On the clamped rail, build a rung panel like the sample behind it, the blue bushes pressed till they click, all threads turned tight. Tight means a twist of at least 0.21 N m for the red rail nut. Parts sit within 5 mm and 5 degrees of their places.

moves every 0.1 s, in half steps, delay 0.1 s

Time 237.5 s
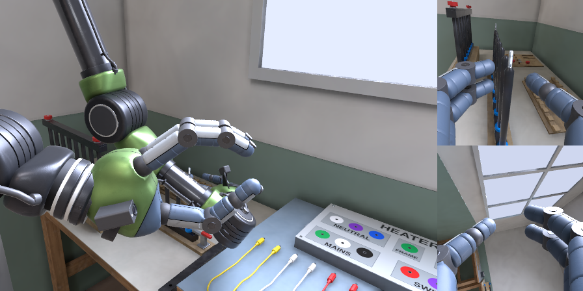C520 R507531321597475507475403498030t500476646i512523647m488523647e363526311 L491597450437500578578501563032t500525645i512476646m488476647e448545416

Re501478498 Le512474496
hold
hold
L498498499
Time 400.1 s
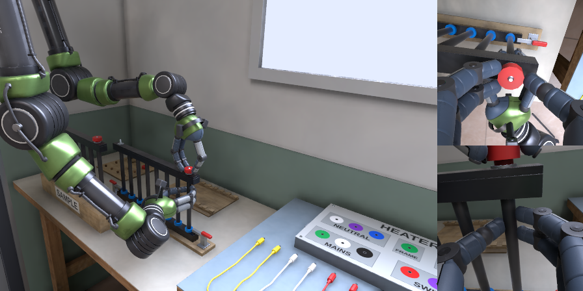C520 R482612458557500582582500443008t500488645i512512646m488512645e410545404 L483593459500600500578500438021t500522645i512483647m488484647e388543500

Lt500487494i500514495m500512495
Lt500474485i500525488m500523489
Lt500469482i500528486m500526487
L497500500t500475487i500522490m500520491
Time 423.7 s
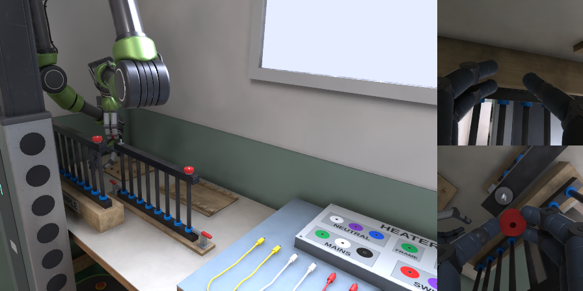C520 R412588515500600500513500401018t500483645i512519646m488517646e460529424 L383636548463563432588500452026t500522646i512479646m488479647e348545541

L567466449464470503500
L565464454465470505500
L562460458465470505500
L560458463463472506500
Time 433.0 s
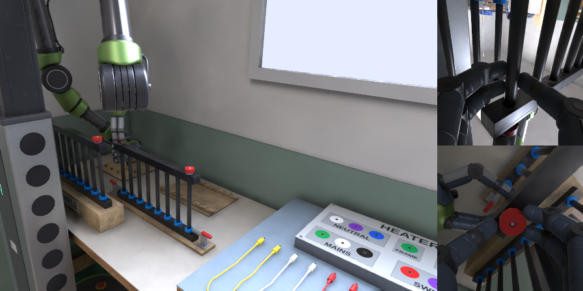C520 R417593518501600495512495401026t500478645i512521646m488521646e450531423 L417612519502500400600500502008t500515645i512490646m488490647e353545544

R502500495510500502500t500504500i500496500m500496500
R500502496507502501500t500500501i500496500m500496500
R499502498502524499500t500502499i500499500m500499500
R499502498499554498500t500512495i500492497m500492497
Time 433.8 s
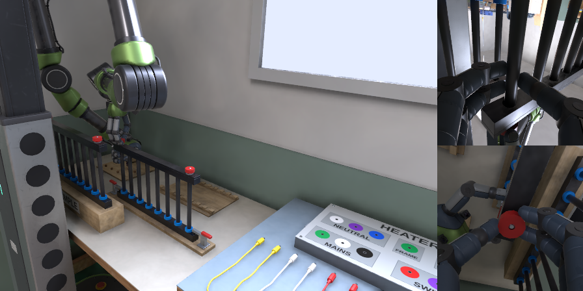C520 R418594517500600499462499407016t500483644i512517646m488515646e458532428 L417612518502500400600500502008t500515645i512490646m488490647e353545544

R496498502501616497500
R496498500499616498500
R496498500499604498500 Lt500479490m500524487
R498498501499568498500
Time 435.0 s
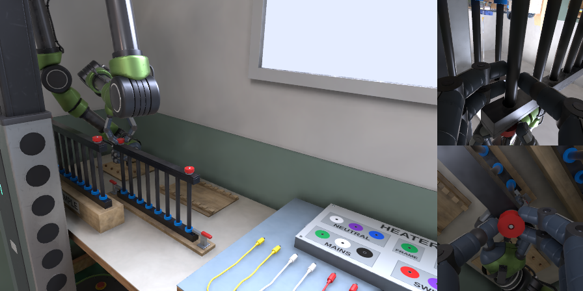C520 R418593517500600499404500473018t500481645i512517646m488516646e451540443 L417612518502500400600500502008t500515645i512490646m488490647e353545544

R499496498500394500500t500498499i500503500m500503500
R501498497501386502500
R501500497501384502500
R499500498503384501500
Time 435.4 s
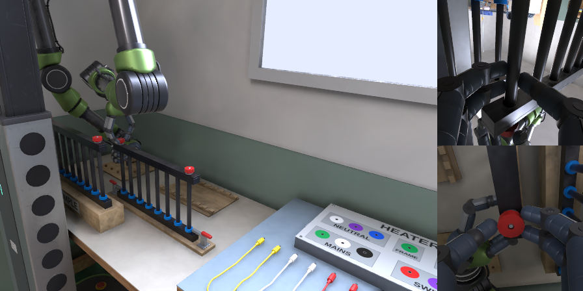C520 R418593517500600499438499421024t500478644i512520646m488519646e457536436 L417612519502500400600500502008t500515645i512490646m488491647e353545544

R497498499503392501500
R499498498503400501500i500501500m500502500
R498498501503422501500
R498498501503456501500t500501501
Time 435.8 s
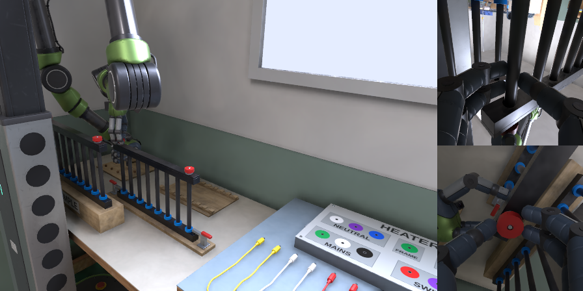C520 R418593517500600499499499400025t500478644i512520646m488520646e455530424 L417612518502500400600500502008t500515645i512490646m488491647e353545544

hold
R500500500500496500500t500500501m500501500
Rt500499500i500501500
L500500500
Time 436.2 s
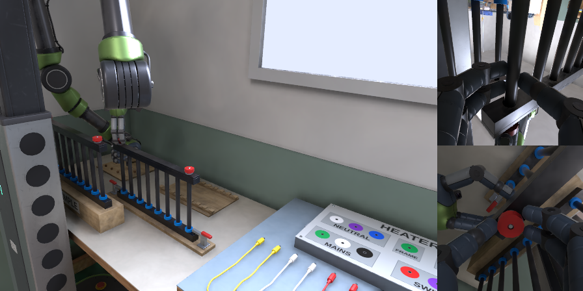C520 R417593517500600500512500401025t500478645i512521646m488521646e452529421 L417612519502500400600500502008t500515645i512490646m488491647e353545544

hold
Rt500504501i500496501m500496501
R497500499t500504501i500496501
Rm500496500 Lt500479491m500525486
Rt500501500i500498500m500498500
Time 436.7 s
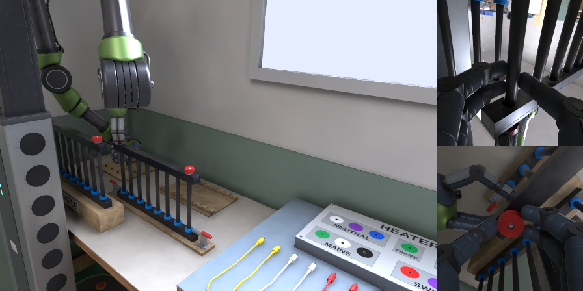C520 R417593517500600500512500401022t500480646i512519647m488518647e452529421 L417612518502500400600500502008t500515645i512490646m488491647e353545544

Rt500510496i500492497m500493497
Rt500519491i500485494m500486494
Rt500525487i500480491m500482492
Rt500524488i500481492
Rt500523489
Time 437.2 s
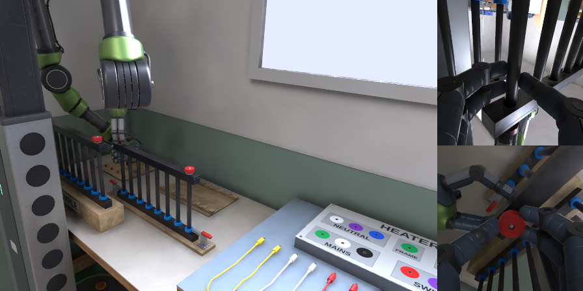C520 R417593517500600500512499401017t500483644i512518646m488516645e452529421 L417612518502500400600500502008t500515645i512490646m488491646e353545544

R498500501i500481492
R497500499500518500500
R497500499500548500500
R497500499500576500500
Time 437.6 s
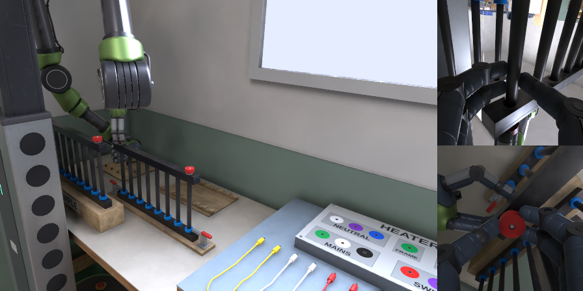C520 R417593517500600499510499400016t500483644i512518646m488516645e452529421 L417612518502500400600500502008t500515645i512490646m488491646e353545544

R498500501502596499500
R499500503502610499500
R499500503502616499500
R498500501501618497500
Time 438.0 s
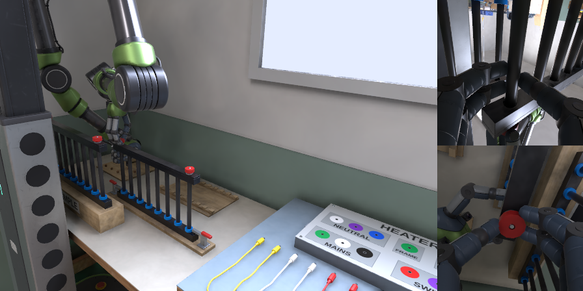C520 R417593517500600499458499409016t500483644i512518646m488515645e458533431 L417612518501500400600500501008t500515645i512490646m488491646e353545544

R496498502501618497500
R496498500499610498500
R497498499499576498500
R497500499499538498500
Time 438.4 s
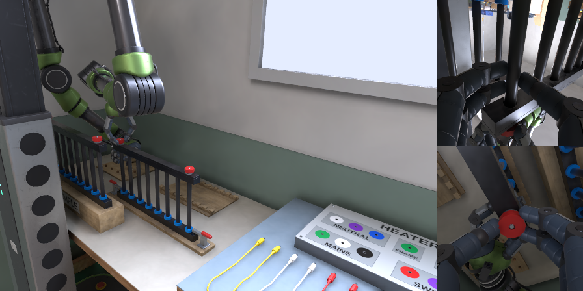C520 R417593517499600500409500460016t500483644i512517646m488515645e453539441 L416612518501500400600500501008t500515645i512490646m488491646e353545544

hold
hold
hold
R498498501t500512496i500490497m500491498
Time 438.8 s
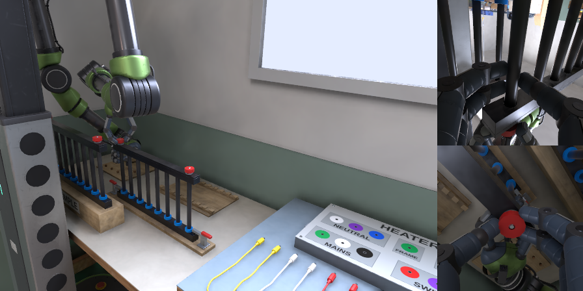C520 R417593517500600500403500475016t500483644i512517646m488515645e451540443 L416612518501500400600500501008t500515645i512490646m488491646e353545544

R498496501500494500500t500501500i500499500m500499500
R497496499500460500500t500499500i500501500m500501500
R497498499500422500500t500498500i500503500m500503500
R497500499500396500500t500499499
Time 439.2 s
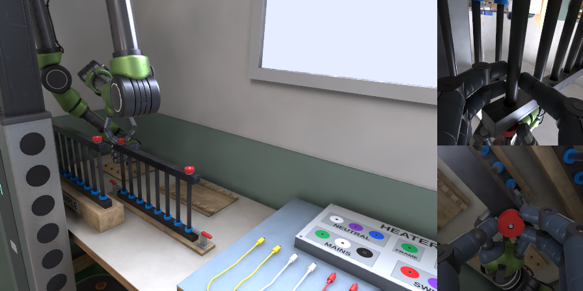C520 R417593517500600500405500468020t500480645i512518646m488516646e452539443 L417612519502500400600500502008t500515645i512490646m488491646e353545544

R499500498500386500500
R499498498501384502500
R499498498501386502500
R499498498503394501500
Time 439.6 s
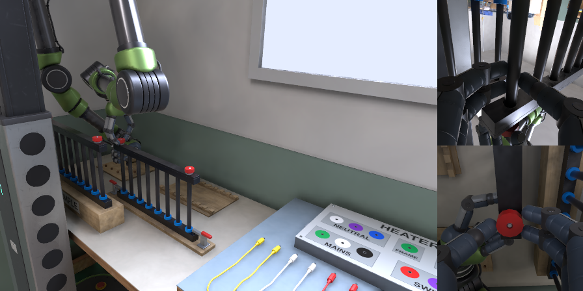C520 R417593517500600499446499416024t500478645i512521646m488518646e458534434 L417612519502500400600500502008t500516645i512490646m488491646e353545544

R499500498503400501500
R498498501503422501500
R499498503503456501500
Rt500502499
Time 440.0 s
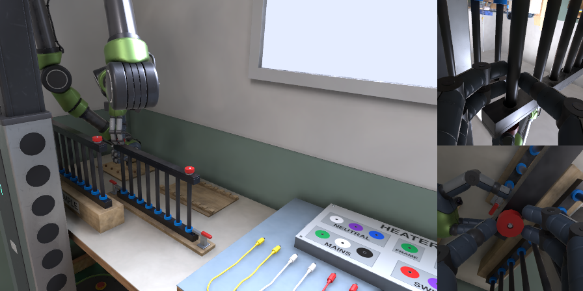C520 R417593517501600499505499400024t500478644i512521646m488519646e454530422 L417612518502500400600500502008t500516645i512490646m488491646e353545544

Rt500501500m500502500
Rt500499501i500501500
Rm500502500
Rt500503501i500496500m500497501
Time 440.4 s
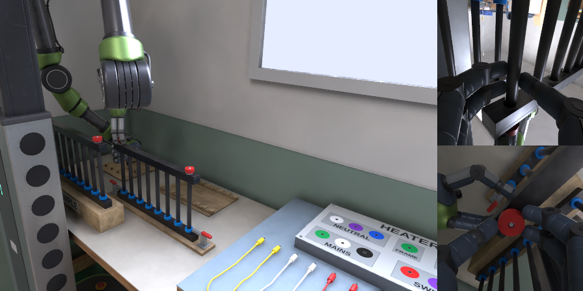C520 R417593518500600500512500401024t500479644i512521646m488520646e452529421 L417612519502500400600500502008t500516645i512491646m488491646e353545544

R499500498
Rt500504500m500496500
R502502499t500501500i500499500m500499500
R501504497498516501500t500510496i500493497m500493497
R499504498498548501500t500519492i500486495m500486495
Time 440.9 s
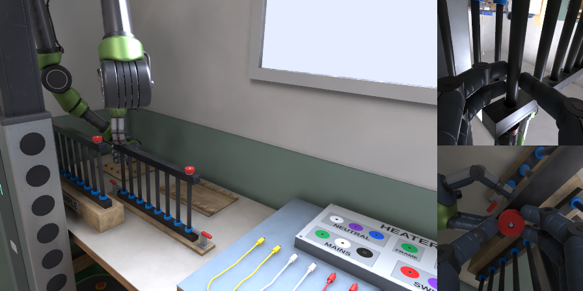C520 R418593517500600500512500401021t500480646i512519647m488517647e452529420 L417612519502500400600500502008t500516645i512491646m488491646e353545544

R499502498500576500500t500525487i500481492m500482492
R498500501501596497500t500523489m500483493
R499500503501608497500t500523489i500481493
R499500503501614497500
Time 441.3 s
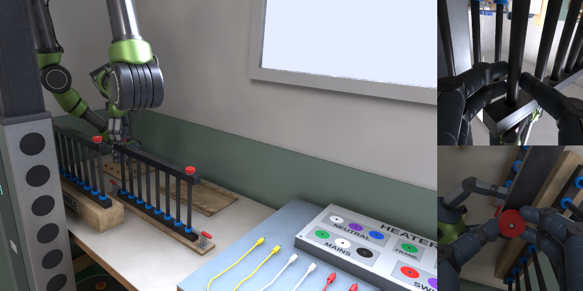C520 R418594517500600499474499404017t500483644i512518646m488515646e457531427 L417612518502500400600500502008t500516646i512491646m488492646e353545544

R498500501502618499500
R497498499500618500500
R497498499499610498500
R497498499499576498500
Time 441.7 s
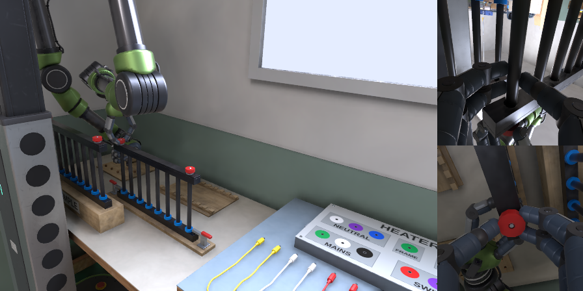C520 R418594517499600500416499445017t500483644i512518646m488515646e455537439 L417612518501500400600500501008t500516646i512491646m488492646e353545544

hold
hold
hold
hold
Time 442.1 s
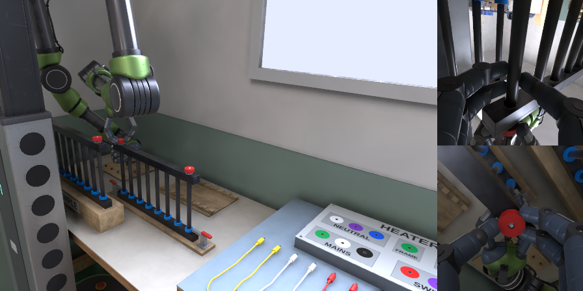C520 R418593517500600500403500476017t500483644i512518646m488515646e451540443 L416612518501500400600500501008t500516646i512491646m488491646e353545544

Rt500512496i500490497m500492497 L501500502
R497498499500494500500t500499500i500499500m500499500 L499500503
R498498501500460500500t500499500i500501500m500501500
R499498498500422500500t500498500i500503500m500503500
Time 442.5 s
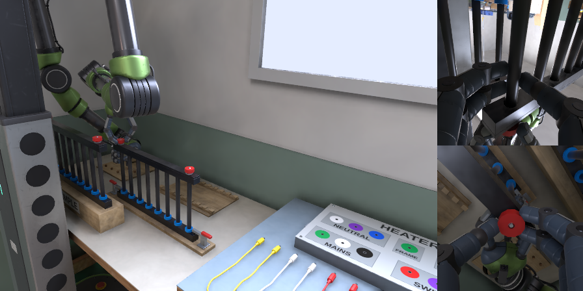C520 R418593517500600500403500475018t500481645i512518646m488516646e451540443 L416612518502500400600500502008t500516646i512491646m488492646e353545544

R499498498500396500500
R501498497502386499500
R499498498502384499500t500500499m500501500
R499500498503384501500
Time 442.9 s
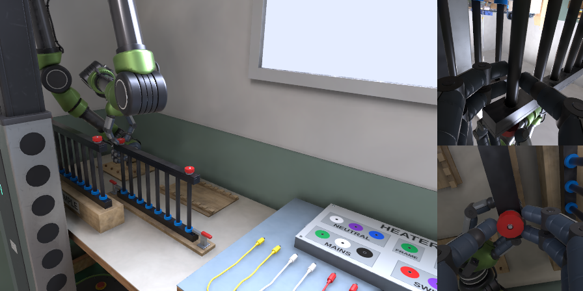C520 R418593517500600499431499427024t500479645i512521646m488518646e457536436 L416612519502500400600500502008t500516646i512491646m488492646e353545544

R497498499501392502500
R499500498501400502500
R498498501503424501500
R499498503503456501500
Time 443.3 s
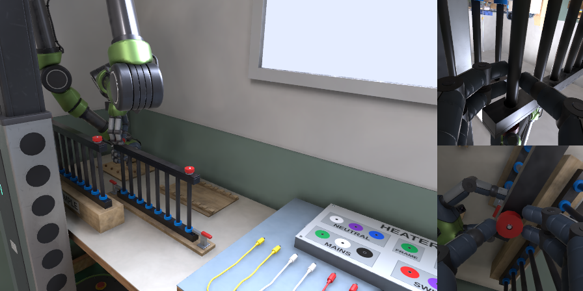C520 R418593517500600498493498400025t500478644i512521646m488519646e455530424 L417612519502500400600500502008t500516646i512491646m488492646e353545544

Rt500502500
hold
hold
hold
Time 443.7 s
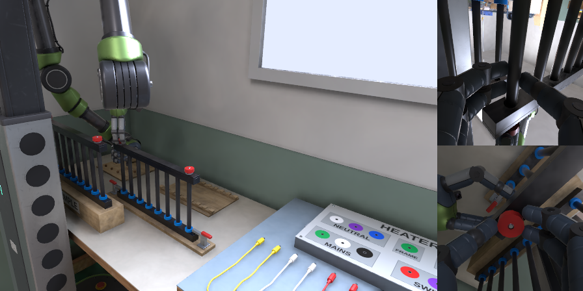C520 R418593517500600500512500401024t500479644i512521646m488519646e451529420 L416612519502500400600500502008t500516646i512491646m488492646e353545544

Rt500498501i500496501m500496501
R497500499t500497501
Ri500496500
Rt500504499i500497499m500497499 Li500518491m500524485
Rt500512496i500492496m500492496
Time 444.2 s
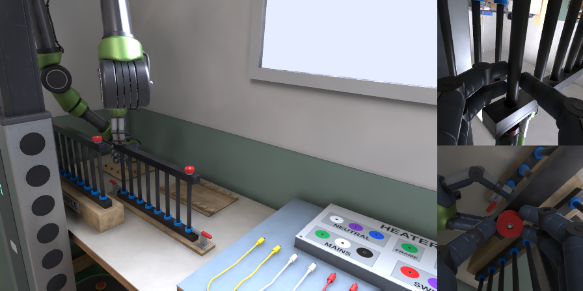C520 R418593517500600499512499401023t500477645i512518647m488517647e451529420 L417612519502500400600500502008t500516646i512491646m488492646e353545544

Rt500512496i500493497
R497500499t500513496i500491497m500490496
R497500499t500514495i500490496m500489496
R497502499500516500500t500516494i500488496m500487495
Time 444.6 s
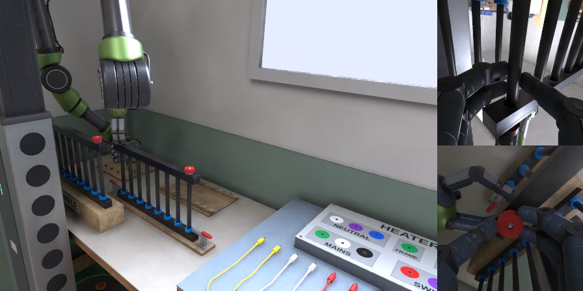C520 R418593517500600500512499401019t500480644i512516646m488515646e451529421 L417612519502500400600500502008t500516646i512491646m488492646e353545544

R499502498500548500500t500516494i500487495m500486495
R499500498500576500500t500517494
R500500500502598499500t500518493i500486495m500485494
R499500503502608499500t500521491i500485494m500483493
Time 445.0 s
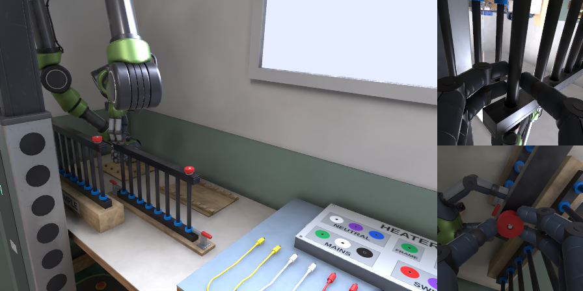C520 R418593517500600499481499402018t500480644i512515646m488515646e456530424 L416612518502500400600500502008t500516646i512491646m488492645e353545544

R497500504501614497500t500523490i500483493m500482492
R496500502499616498500
R496500500499618498500t500522490
R497500499500610500500
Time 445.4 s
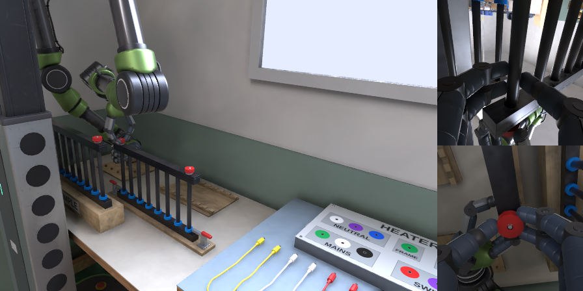C520 R418593517500600500422500437017t500480644i512515645m488515646e457536437 L417612519502500400600500502008t500516646i512491646m488492645e353545544

R497500499499576498500t500520492i500486495m500484494
R499500498499538498500t500522490i500484493m500482492
R499500498t500517494i500488496m500486495
Rt500515494i500490496m500487495 Li500516492m500523487
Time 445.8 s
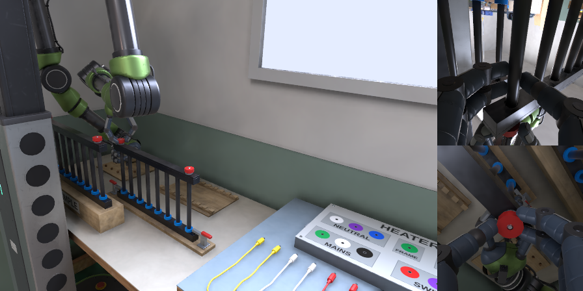C520 R418593517500600500403500476017t500480644i512515645m488515646e451540443 L416612519502500400600500502008t500517646i512492645m488492645e353545544

hold
Rt500512496i500492497m500490496
R497498499t500504499i500497499m500497499
R497498499500494500500t500499500i500501500m500501500
R497498499500460500500t500498500i500502500m500502500
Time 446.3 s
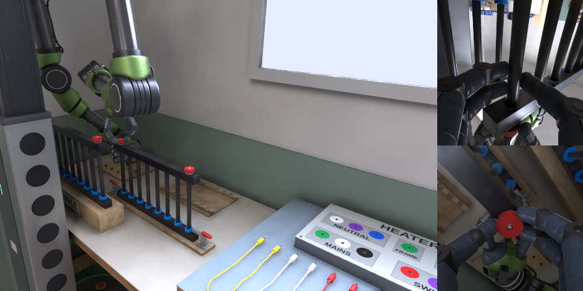C520 R417593517500600500403500476020t500479645i512515646m488516646e451540444 L416612519502500400600500502008t500517646i512492645m488492645e353545544

R499498498500422500500i500502500m500502500
R499498498500394500500
R499498498501386502500
R499500498501384502500
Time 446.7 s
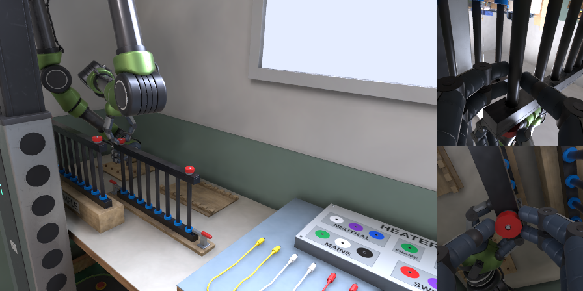C520 R417593517500600499425500434024t500477645i512517646m488518646e455537439 L416612519502500400600500502008t500517646i512492645m488492645e353545544

R499500498501386502500
R498498501503392501500t500501499
R498498501503400501500
R498498501503424501500
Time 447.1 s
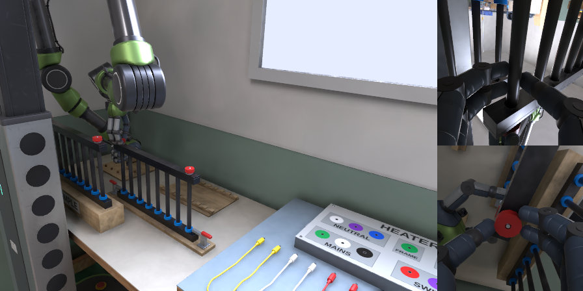C520 R417593517500600499486499401024t500477644i512517646m488518646e457531427 L417612519502500400600500502008t500517646i512492645m488492645e353545544

R499498503503456501500
hold
R500500500
Rt500501501
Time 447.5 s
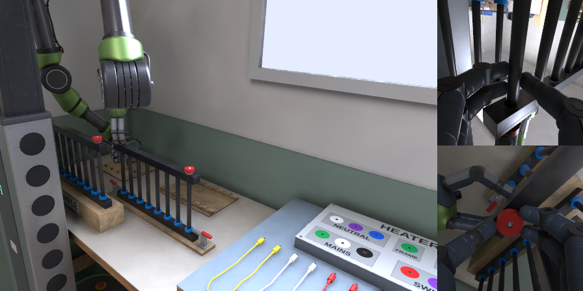C520 R417593517500600500513500401024t500477644i512518646m488518646e452529421 L416612519502500400600500502008t500517646i512492645m488492645e353545544

Lt500476489i500516493m500522488
Rt500505502i500497501m500497501
R500500500t500503501
R501500502t500499500i500501500m500499500
R501502502t500506497i500495498m500495498
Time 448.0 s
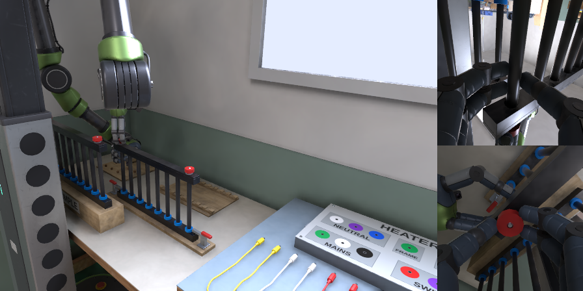C520 R418593517500600500512500401021t500479646i512517647m488517647e452529420 L417612519502500400600500502008t500517646i512492645m488492645e353545544

R498504501500518500500t500514494i500489495m500490495
R497502499500548500500t500517493i500487495m500488495
R497500499500576500500t500516494m500488496
R500500500500596500500i500488496
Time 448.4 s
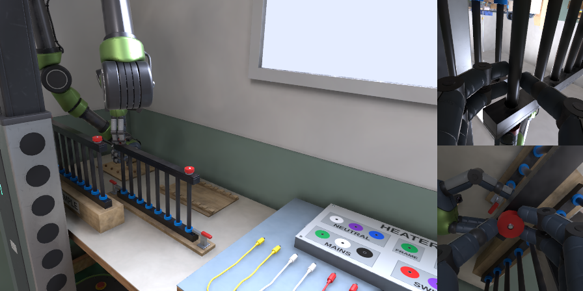C520 R418594517500600499501499400017t500481644i512516645m488515646e453530422 L416612519502500400600500502008t500517646i512492645m488492645e353545544

R499500503502608499500
R499500503501614497500t500516494i500487495m500488495
R496500502501616497500
R496498502499618498500t500518492i500485494m500486494
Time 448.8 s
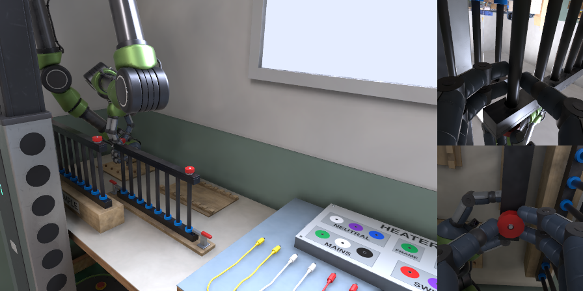C520 R418594517500600500442499419017t500482644i512516645m488515646e458534433 L417612519502500400600500502008t500517646i512492645m488492645e353545544

R497498499499610498500t500521491i500483493m500484493
R497498499499576498500t500522490i500482493m500483493
R497498499500538500500
Rt500516493i500487495m500488495
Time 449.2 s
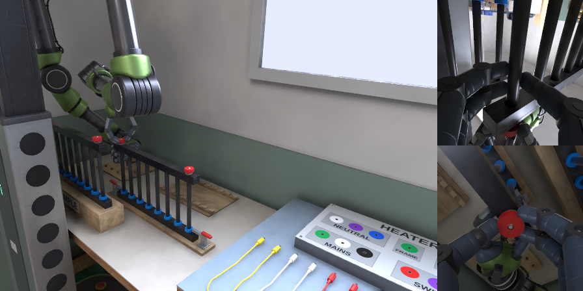C520 R418594518500600500404500471016t500482644i512515645m488514646e451539443 L416612519502500400600500502008t500517646i512492645m488492645e353545544

Rt500514495i500488496m500489496
hold
Rt500511496i500491497m500492497
Rt500504499i500497499m500497499
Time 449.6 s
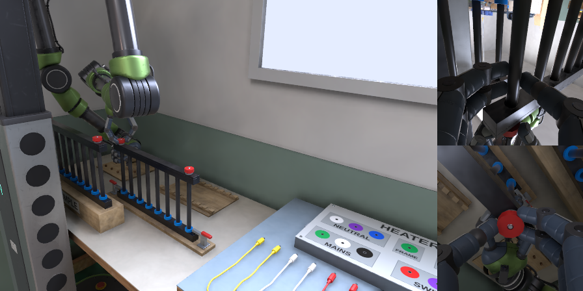C520 R418594518500600500403500476017t500481644i512516646m488514646e450540443 L416612519502500400600500502008t500517646i512492645m488492645e353545544

R498498501500494500500t500499500i500501500m500501500 L497500499t500476488i500515493m500521489
R498498501500460500500t500498500i500502500m500502500
R499498498500422500500i500502500m500502500
R498498496500394500500
R500498496500386500500
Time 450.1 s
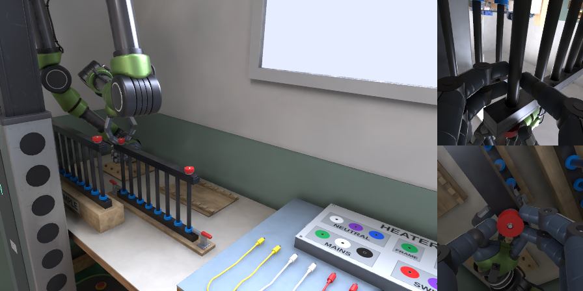C520 R417593518500600500410499456022t500478645i512518646m488517646e453538441 L416612519502500400600500502008t500517646i512492645m488492645e353545544

R501500497500384500500
R500500500502386499500
R498498501503392501500
R499498498501400502500
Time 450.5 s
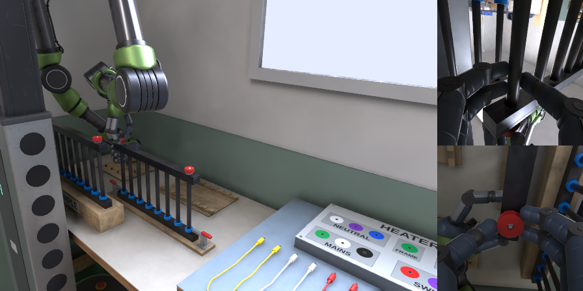C520 R418593518500600498461499408023t500478644i512518646m488518646e457533430 L416612519502500400600500502008t500517646i512492645m488492645e353545544

R500498500503422501500
R498498501503456501500
R498498501503482501500
Rt500502500
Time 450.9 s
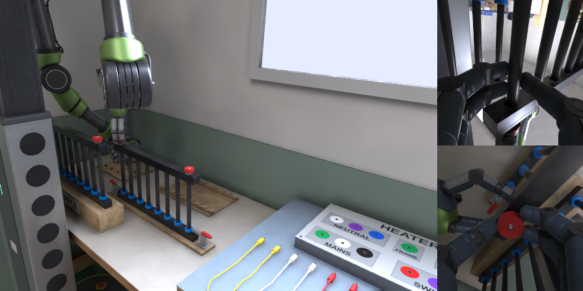C520 R418593518501600499511499401023t500478644i512518646m488518646e452530421 L416612519502500400600500502008t500517646i512492645m488492645e353545544

R500500500
hold
Rm500500499
Rt500497501i500497501m500501500
